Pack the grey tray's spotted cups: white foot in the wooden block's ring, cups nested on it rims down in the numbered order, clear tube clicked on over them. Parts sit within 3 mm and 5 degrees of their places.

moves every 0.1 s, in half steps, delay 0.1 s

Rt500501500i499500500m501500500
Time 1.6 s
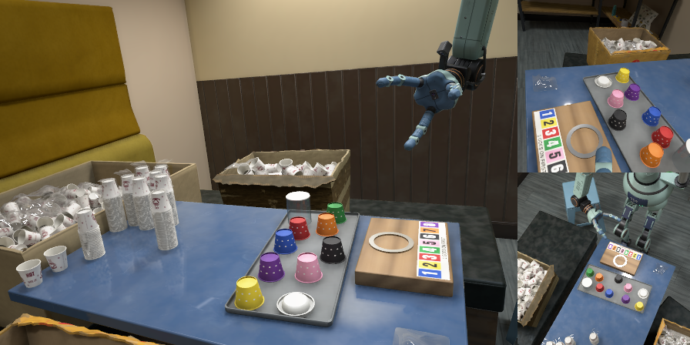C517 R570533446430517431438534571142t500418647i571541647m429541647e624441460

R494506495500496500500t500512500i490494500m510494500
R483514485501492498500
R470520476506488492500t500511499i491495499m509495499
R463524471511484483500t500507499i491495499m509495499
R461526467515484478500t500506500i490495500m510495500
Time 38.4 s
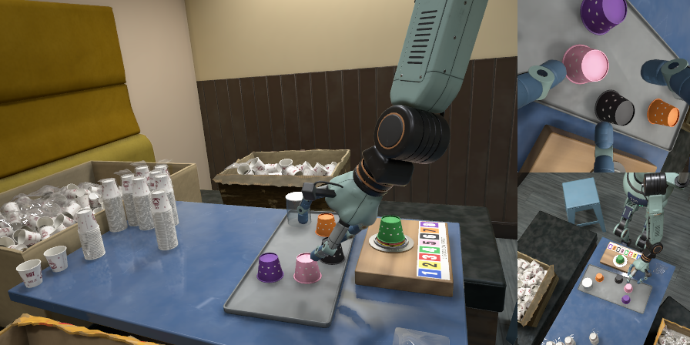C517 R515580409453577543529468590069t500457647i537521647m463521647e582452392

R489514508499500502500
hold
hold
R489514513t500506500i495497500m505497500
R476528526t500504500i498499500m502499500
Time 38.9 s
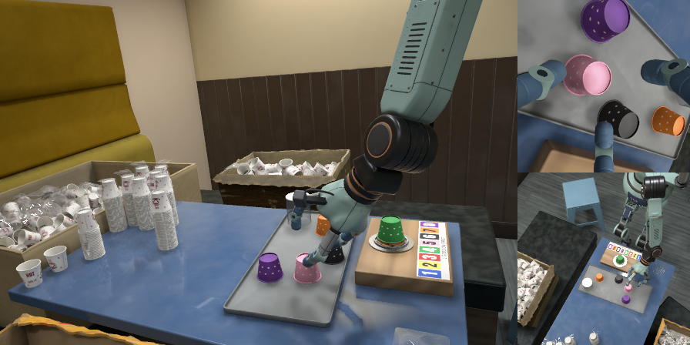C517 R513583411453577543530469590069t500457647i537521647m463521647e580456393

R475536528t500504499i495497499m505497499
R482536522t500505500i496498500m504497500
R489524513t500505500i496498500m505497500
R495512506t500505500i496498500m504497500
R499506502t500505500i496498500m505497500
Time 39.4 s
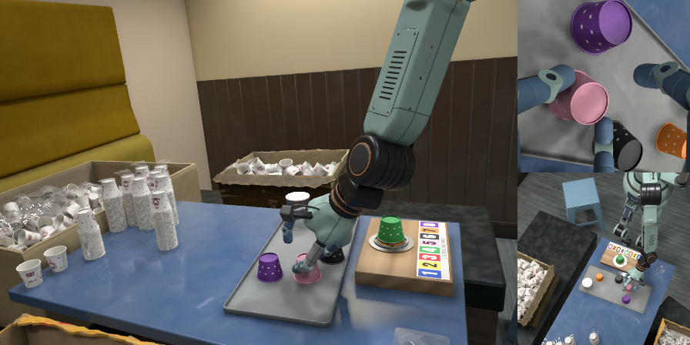C517 R508591416453577543530469590054t500466647i531518647m470517647e577465396

Ri496498500
Rt500503499i496498499m504498499
R500496500t500503499i496498499m504497499
R500482500t500504499i496498499m505497499
R500464500m504497499
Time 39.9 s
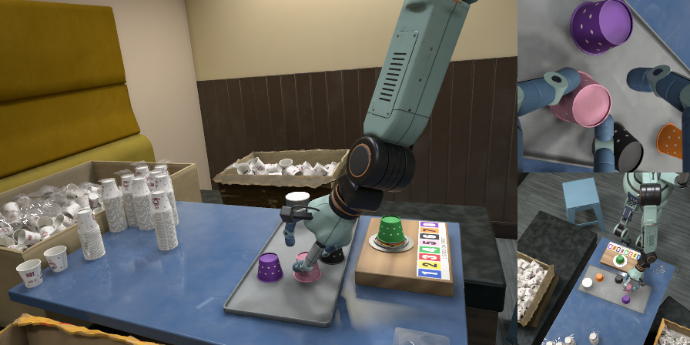C517 R508591416453577543530469590044t500470646i525515646m474515646e577466396

R503438499501498498500
R513418502501494498500
R537418512500490500500t500502500i501500500m501497499
R563426522500488500500t500501500
R584454528500484500500i502501501m500497500
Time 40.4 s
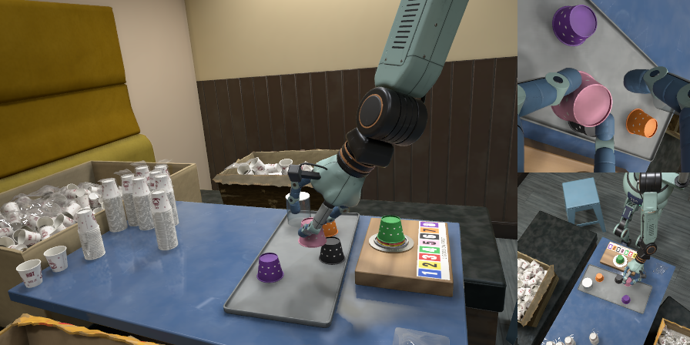C517 R513572418450577540525468592041t500471647i524514645m475515646e583449398

R598482531501482498500m500498500
R602496533501482498500
R602500533500482500500t500501500i501501500
R595502529500486500500m501499500
R581504525501490498500
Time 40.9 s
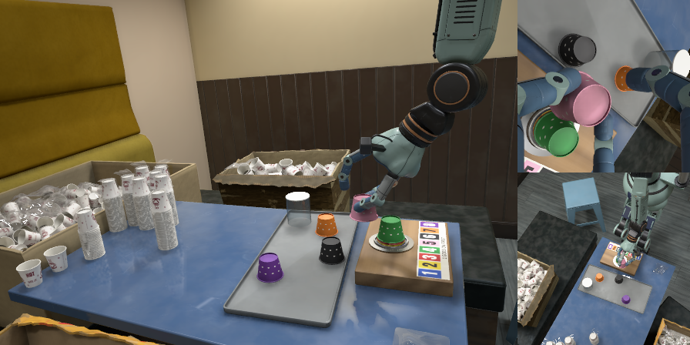C517 R540568426444577531509468594043t500470647i525515646m474515647e593435407

R555508516501494498500
R535512511
R515510505
hold
R500500500
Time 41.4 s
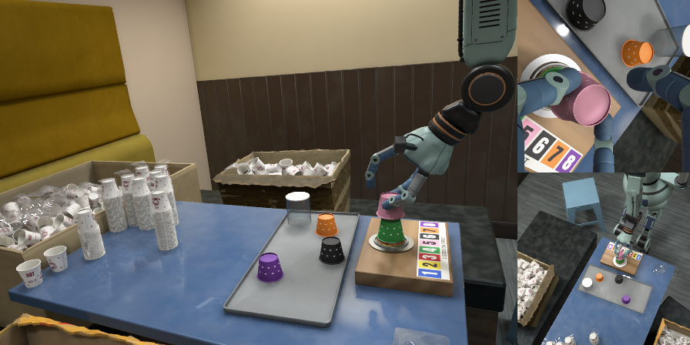C517 R551570429443577529505468595044t500470647i526515646m474515647e595435413

hold
R500502500
R501516498
R499532497
R499542497
R498544499
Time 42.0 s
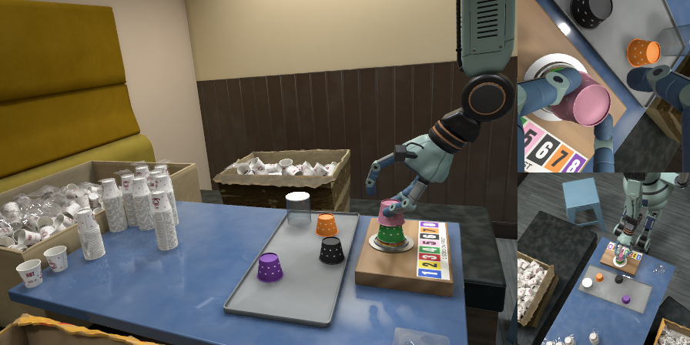C517 R551574429444577529506468595044t500470647i526515646m474515647e592438414

R500534500
R502522501
hold
hold
hold
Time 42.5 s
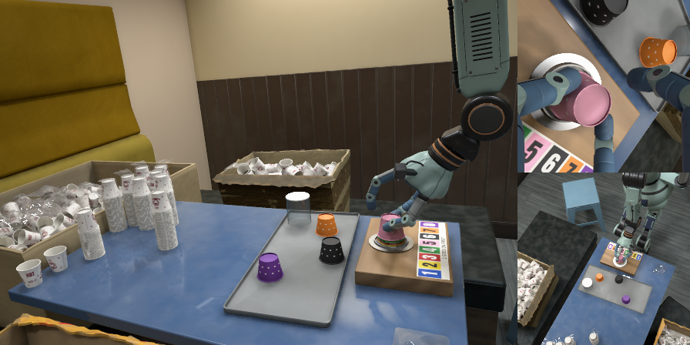C517 R551581429444577530506468595044t500470647i526515646m474515647e588446415

R500502500
Rt500500499m500499500
Rt500499500i501500500m499500500
Rt500497500i503502500m497501500
Rt500495500i505503500m496503500
R498494499t500488500i510506500m490506499
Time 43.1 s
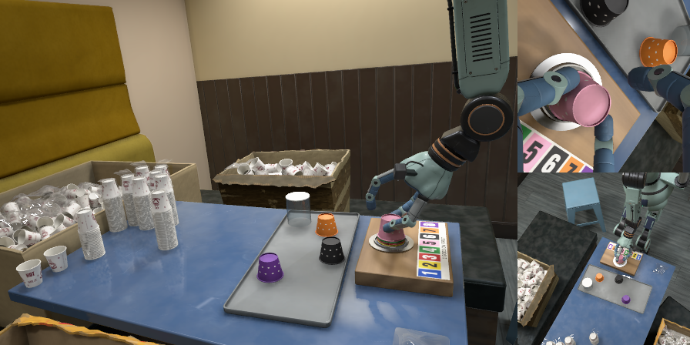C517 R551581429444577529506468595048t500468647i527516646m472516647e588446415

R496480500t500490500
R487468498500498500500
R458478495500492500500
R426494492498488499500m499500500
R414514493499486497500
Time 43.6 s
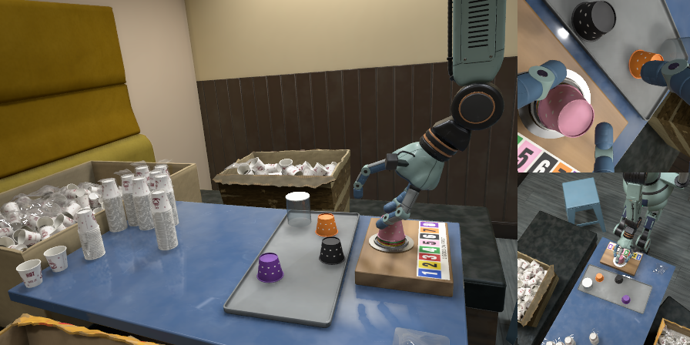C517 R544576428442577527502468595069t500458647i536521646m463522646e590441414

R421526497499488497500
R444528501500492500500
R467524504
R486514502
hold
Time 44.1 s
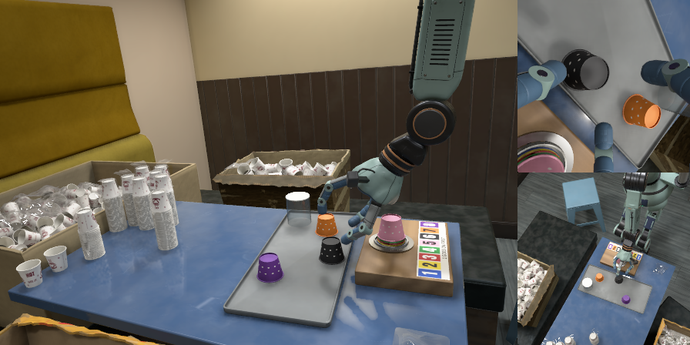C517 R528583428442578523495468595069t500458647i537521646m463521646e586449413

hold
hold
R484514505t500506500i495497500m505497500
R470528512498500499500t500512500i490494500m510494500
R467536513i490494500m510494500
R473536509t500503499i497498499m504498499
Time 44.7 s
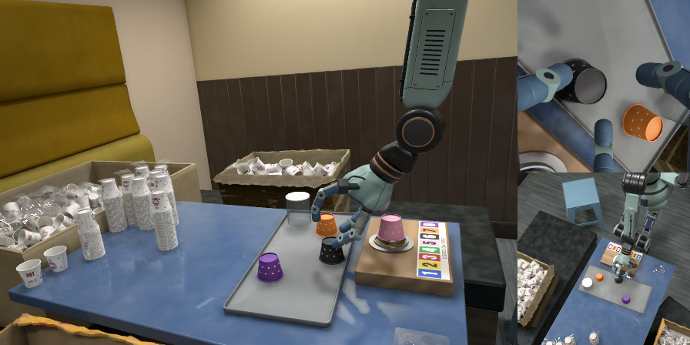C517 R524587429442578522495469595055t500466647i531518646m469518646e584453414

R484526505t500504499i496497499m505497499
R495514502t500502500i499499500m501500500
R500506500t500504500i496498500m504498500
hold
Rt500503499m503497499
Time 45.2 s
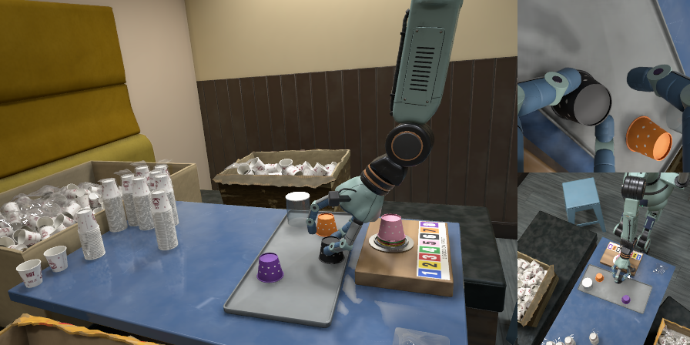C517 R521591430442578522495469595044t500470646i526515646m474516646e582459415

R498498499t500503499i498499499m503496499
R498484499
R500464500
R503440499i499499500
R507422499500502500500
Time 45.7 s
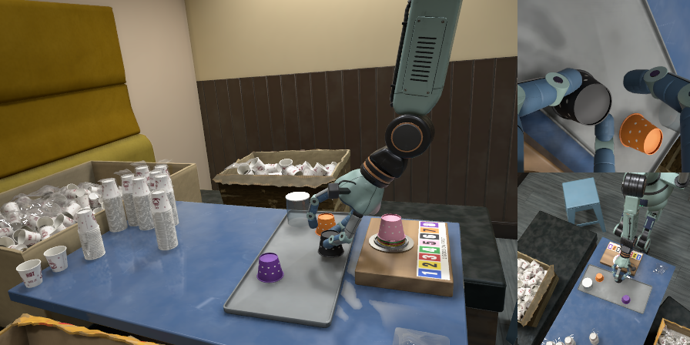C517 R521586430442578522495469595041t500471646i523514645m475515646e583456415

R527416500500506500500
R552422499500508500500
R577446498500508500500m501497500
R593472497500508500500t500502500i501501501
R590494498500506500500m501498500
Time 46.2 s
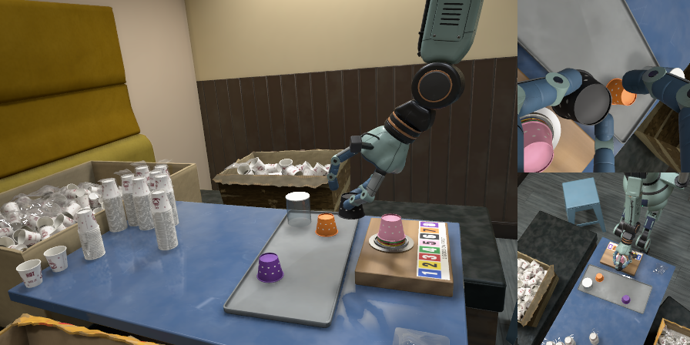C517 R534568430443578525500469595040t500471646i523513645m475515646e593436413

R579502499500504500500t500501500i502501501
R556508499m501499500
R536512500501502498500
Ri501501500m500499500
R504504500i501501500
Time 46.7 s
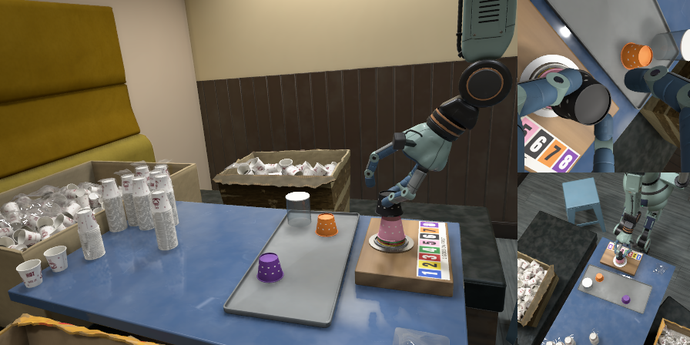C517 R551569429444578527503469595042t500471646i524514646m474515647e596433414

Rm500500499
R500500500t500501500
R500502500t500500501
R500516500t500499500
R499532497
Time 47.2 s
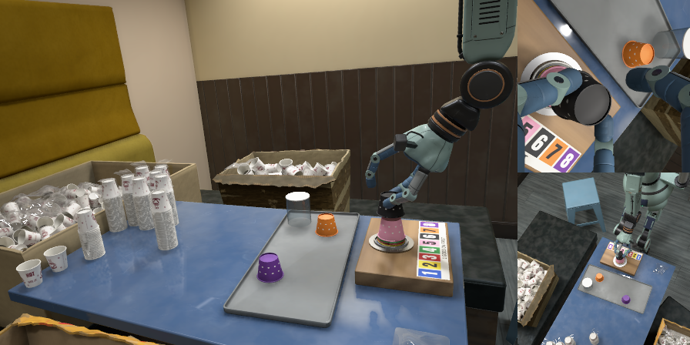C517 R551569429444578527503469595044t500471647i525515646m473516646e596434414

R501542498t500501499
R500542500m502499500
R500534500t500503499i498499499m504497499
R500522500t500504499i497498499
R500510500m504497499
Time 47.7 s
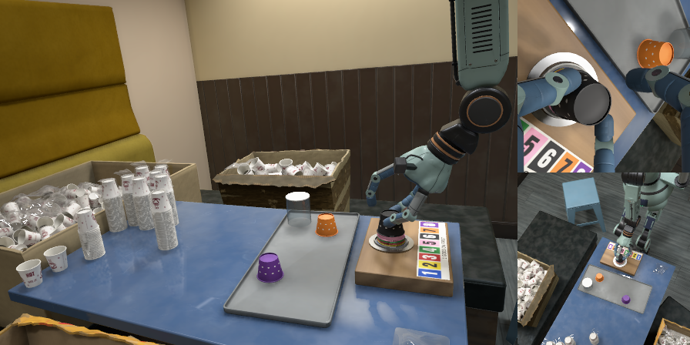C517 R551579429444578527503469595042t500471646i525514646m474515646e590443415

hold
Rt500502499i500500501m502497499
Rt500501500i501501501m501497500
Ri502501501m500498500
hold
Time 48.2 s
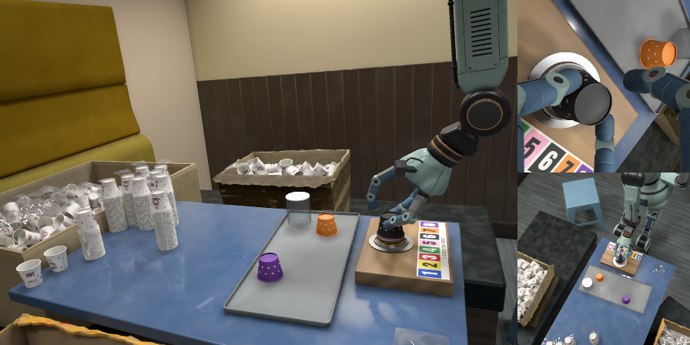C517 R551580429444578527503469595041t500471646i523514646m474516646e589444416

hold
R500502500t500501500
Rm500499500
Rt500499500m499500500
Rt500497500i502501500m497501500
R500500500t500495500i504503500m496502500
R499496502t500487500i512507500m489506500
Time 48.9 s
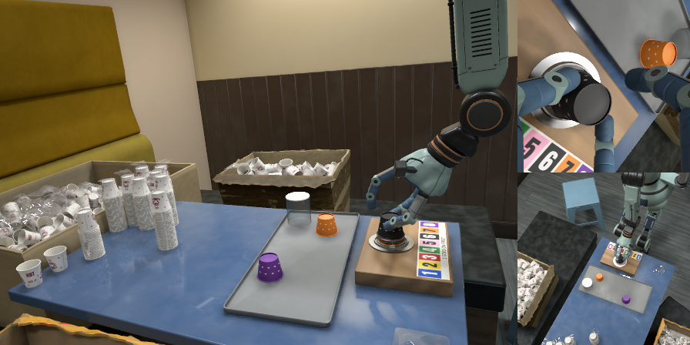C517 R551580429444578527503469595046t500469647i525514646m472517646e589444416

R496480503t500490500m492505500
R493468510m494503500
R475470537500502500500
R455484565500506500500
R441500582499510502500
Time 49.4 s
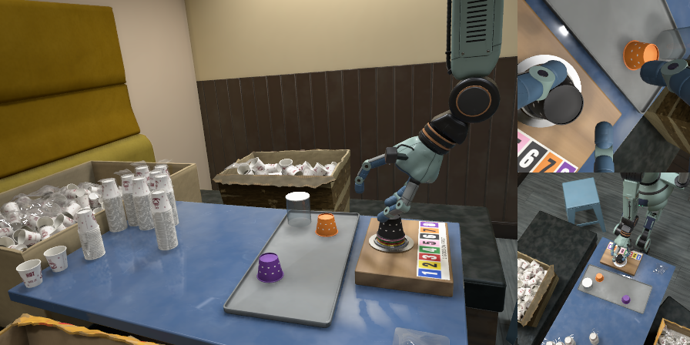C517 R547575435444578528504469595068t500458647i536521646m464521646e592440417

R438516585501512503500
R442524576502510501500
R449528562502508501500
R463528542
R478526522
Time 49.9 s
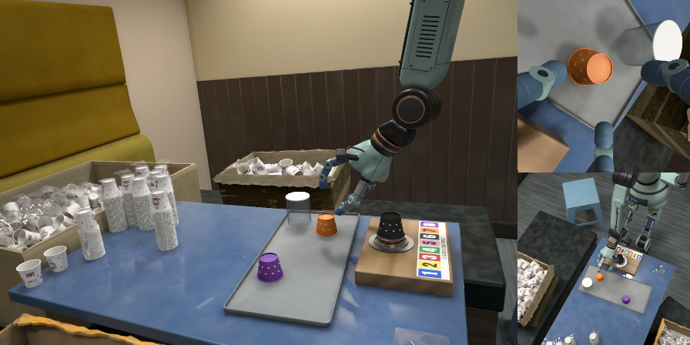C517 R531580455446577533512468594068t500458647i536521646m464521646e591447426

R488514510
hold
R500500500
hold
R497502501t500506500i495497500m505497500
R485514508t500512500i490494500m510494500
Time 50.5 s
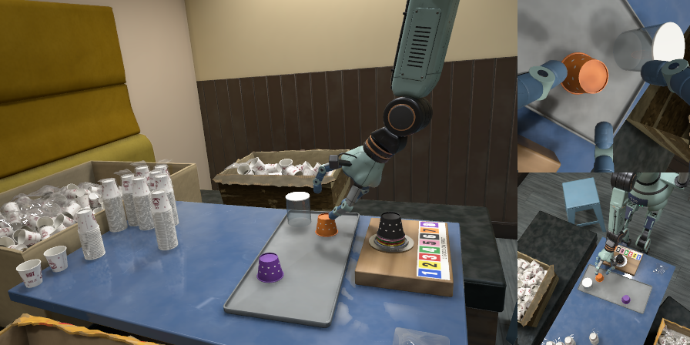C517 R529583457446577533513468594068t500458647i536521646m464521646e589452427

R473528513t500505500i496497500m504498500
R472536515t500504499i495497499m505497499
R477536515500502500500t500503500i496498500m504498500
R487526509t500504499i497498499m503498499
R495514502t500504499i497498499m503498499
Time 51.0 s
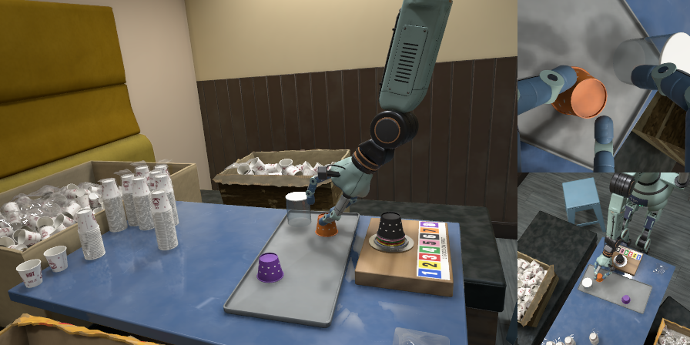C517 R523590460446577534513468594050t500467646i529517646m472517646e586460429

Rt500501500i499500500m501499500
Rt500502500i497498500m503498500
hold
R500498500t500503499m503497499
R500484500i498499499m503497499
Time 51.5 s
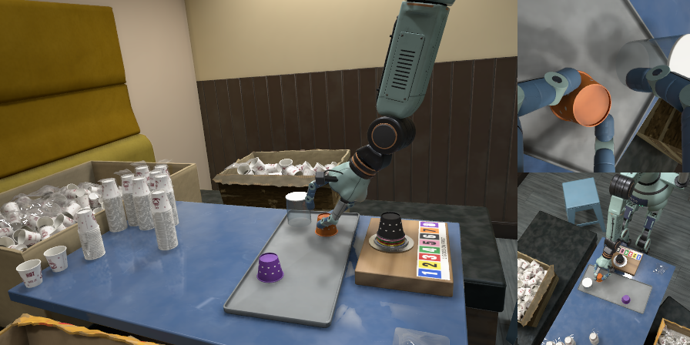C517 R523591460446577534513468594043t500470646i525514646m475516646e585462429

R500464500t500503499
R501438498500498500500
R504420496i499500500
R518412482500498500500
R532418462498496499500
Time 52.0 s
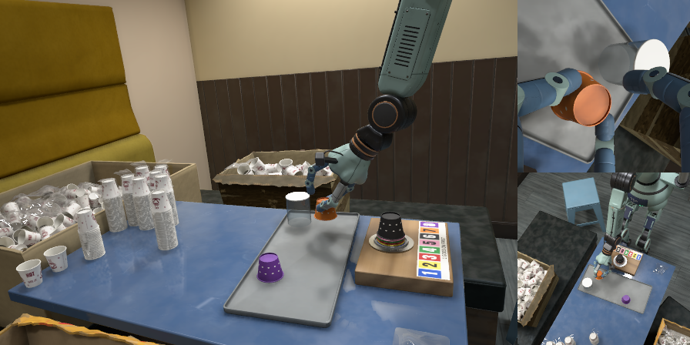C517 R523579460446577533512468594040t500471646i523513645m475515646e589451428

R549446442498494499500
R562472428500494500500
R570490423501494498500
R570498421501494498500
R562504428500494500500
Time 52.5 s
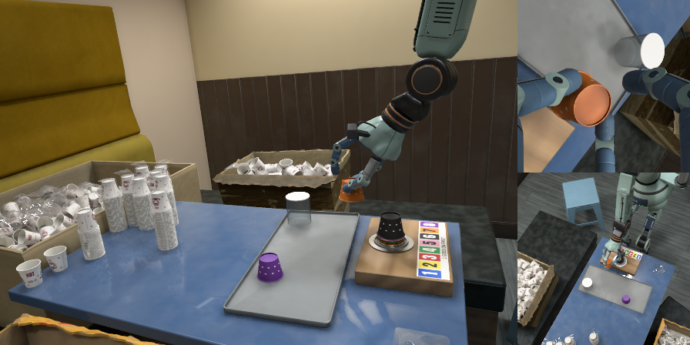C517 R537566444444577531508468594040t500471646i522513645m475515646e597434419

R554504437
R537508456t500502500m502496499
R524512474
R512510488
Ri501500501m501498500
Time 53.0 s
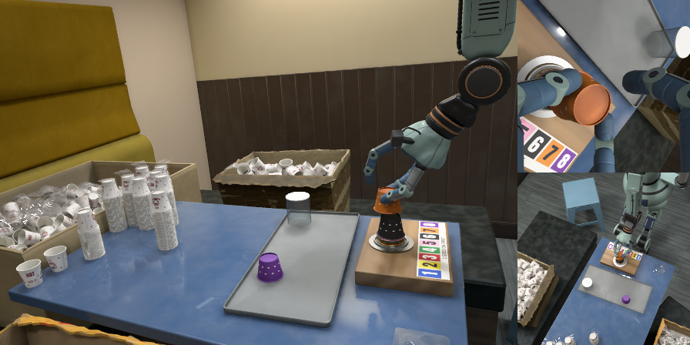C517 R550568430443577529505468595040t500471646i522513645m475514646e596433413

Rt500501500
Ri502501501m500499500
R498502499
R498516499502498496500t500501500
R498532499504498496500i501501500m500499500
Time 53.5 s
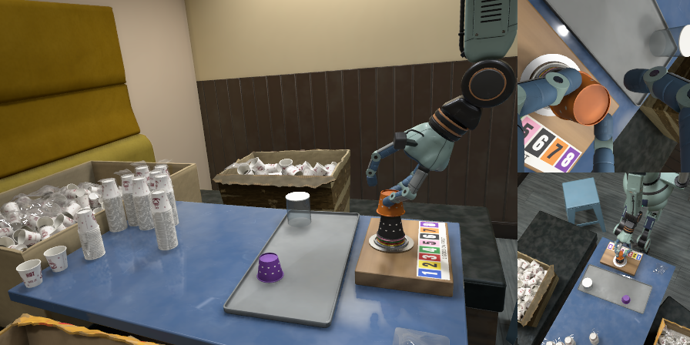C517 R551568429443577529505468595041t500471647i524514646m474515646e596433413

R498544499i501501500
R499544502
R499534502m501500500
R500520500
R501510498
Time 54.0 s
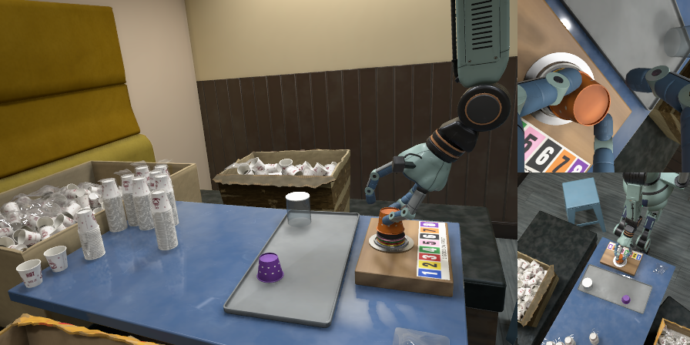C517 R550578429445578530504466594043t500471647i525515646m474515647e589442414

Rm500499500
R500502500
hold
hold
hold
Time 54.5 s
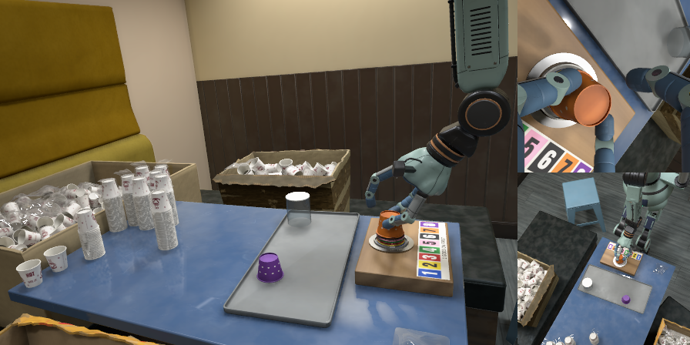C517 R550579429445578530504466594043t500471647i525515646m474516647e589444414

R500502500t500500499
Rt500500499m500499500
Rt500499500i501501500m499501500
Rt500497501i503502500m497502500
R500500500t500495501i505503500m495503500
R500494500t500487500i510505500m489505500
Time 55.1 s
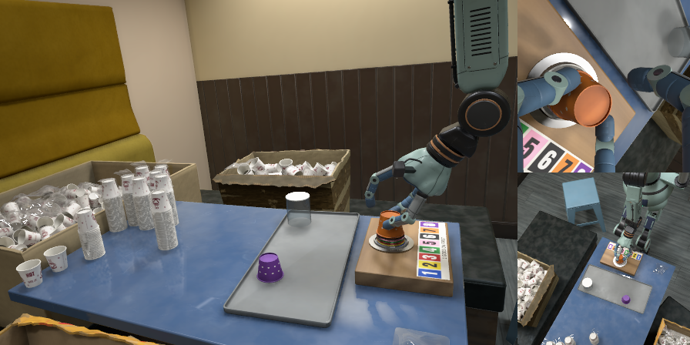C517 R550580429445578530504466594047t500469647i527516646m472517647e589444414

R496480498t500489500m492504500
R488468496t500493500
R460470487
R428478478499502502500m499500500
R408492470
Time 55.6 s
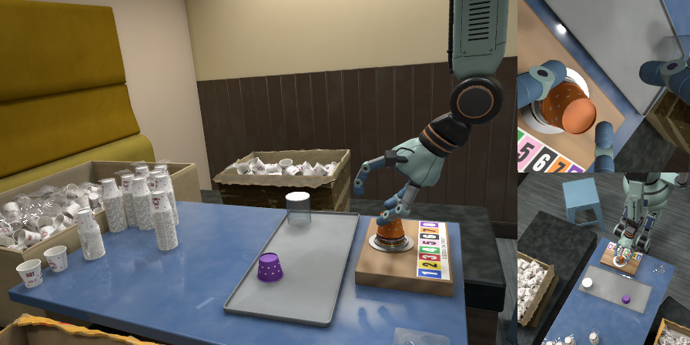C517 R544574427445578530504466594068t500458647i536520646m464521647e591439412

R401504466499502502500
R399512465
R396512466500502504500
R396514466i501501501
R399516470500500504500
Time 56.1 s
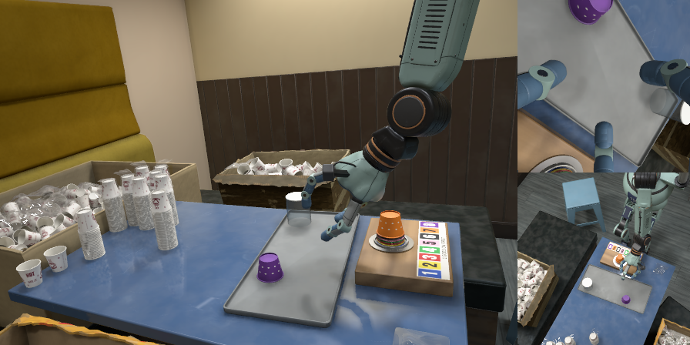C517 R517575418444577531507467594068t500458647i536520646m464521647e586446403

R411520478498500504500
R426526488
R445528497
R468524506501500503500
R487512507
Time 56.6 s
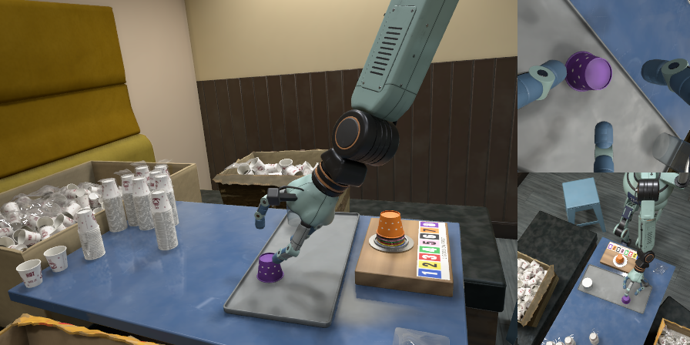C517 R497582414443576531508467594069t500458647i537521647m464521647e579460399

hold
hold
R486514511t500507500i494497500m505497500
R472528520t500504500i498499500m502499500
R470536521t500504499i495497499m505497499
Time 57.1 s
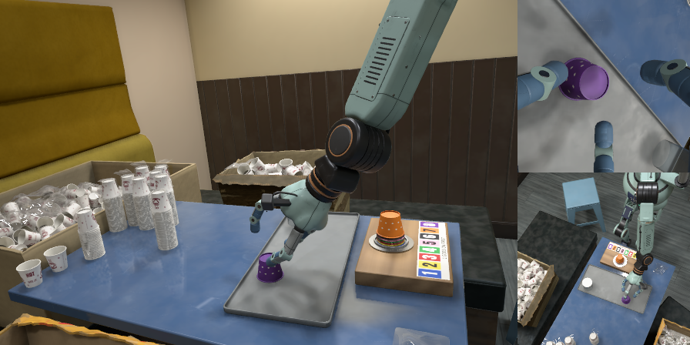C517 R494585416442576531508467594064t500461647i535520647m465520647e578463400

R476534517t500505500i495497500m504497500
R488524510t500505500i495497500m504497500
R496512504t500505500i496497500m504498500
R497506501t500504500i496497500m505498500
Rt500503499i496498499m504498499
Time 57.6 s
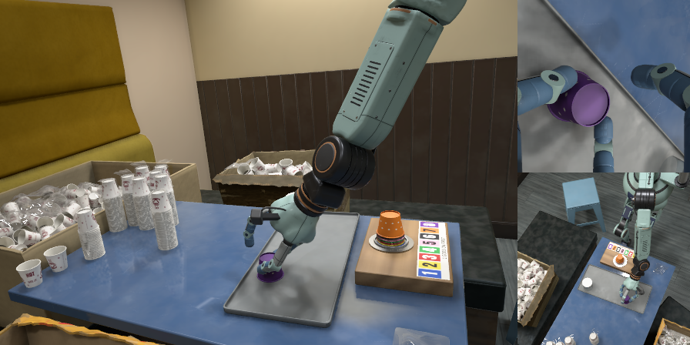C517 R490592419442576531508467594050t500467647i529517647m471517647e575473402

Rt500504499i495497499m504497499
R500496500t500502499i498499499m502499499
R500482500t500503499i497498499m504497499
R500466500
R501440498
